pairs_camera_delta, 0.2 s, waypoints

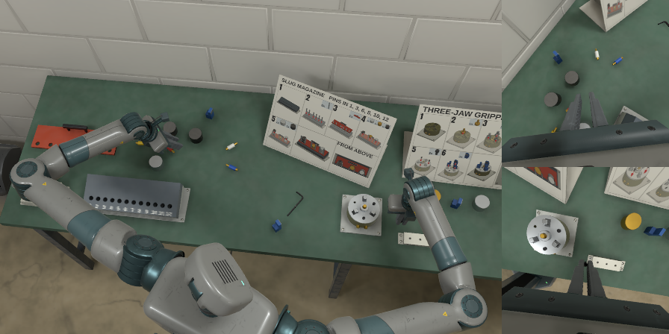R 490 174 1790, 6 42 91, 99 6 -9, 8. L -264 -85 1952, 40 17 90, 53 76 -38, 19. Base. Camera 1846, -5 -42 -91

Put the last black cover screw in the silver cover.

R: position x=-101 y=-61 z=+12 rotation rx=-1.0 ry=-5.9 rz=-12.3 grip=-8 | L: position x=+0 y=-1 z=+1 rotation rx=+0.0 ry=+0.1 rz=+0.4 | base forward=+0 left=+0 turn_left=+0.0
